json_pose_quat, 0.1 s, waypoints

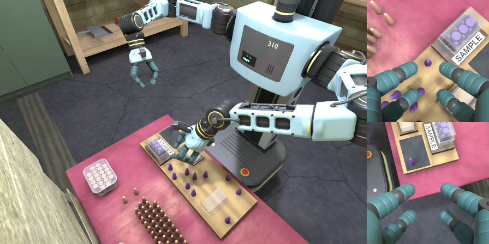R 443 -268 204, 13 48 -87, 97 -26 0, 28, tips 19 -22 131, 19 22 131, -19 22 131, -19 -23 131. L 516 38 129, 35 -35 -87, -70 -71 0, 23, tips 19 20 129, 19 -19 129, -19 -19 129, -19 19 129. Base. Camera 760 349 710, -43 -52 -73, -78 63 0
{"right": {"position": [0.443, -0.268, 0.204], "rotation": [0.158, -0.765, -0.589, -0.205], "gripper": 0.028, "thumb": [0.019, -0.022, 0.131], "index": [0.019, 0.022, 0.131], "middle": [-0.019, 0.022, 0.131], "ring": [-0.019, -0.023, 0.131]}, "left": {"position": [0.516, 0.038, 0.129], "rotation": [0.097, 0.894, -0.366, 0.238], "gripper": 0.023, "thumb": [0.019, 0.020, 0.129], "index": [0.019, -0.019, 0.129], "middle": [-0.019, -0.019, 0.129], "ring": [-0.019, 0.019, 0.129]}, "base": [0.000, 0.000, 0.000]}

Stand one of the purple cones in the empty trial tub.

{"right": {"position": [0.442, -0.268, 0.204], "ring": [-0.019, -0.022, 0.131]}, "left": {"position": [0.516, 0.056, 0.103], "rotation": [0.098, 0.893, -0.370, 0.239], "gripper": 0.001, "thumb": [0.019, 0.008, 0.126], "index": [0.019, -0.002, 0.123], "middle": [-0.019, -0.001, 0.123], "ring": [-0.019, 0.001, 0.123]}}
